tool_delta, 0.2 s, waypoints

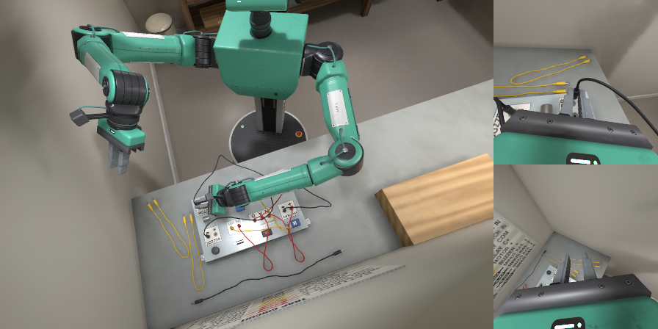R -388 554 242, -40 71 -58, -82 0 57, 22. L -283 944 233, -87 50 -3, -3 1 100, 10. Base. Camera 1033, -9 92 39, 100 10 0

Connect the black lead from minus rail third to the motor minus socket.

R500500500500500500500 L481500512500500500490 B500500499
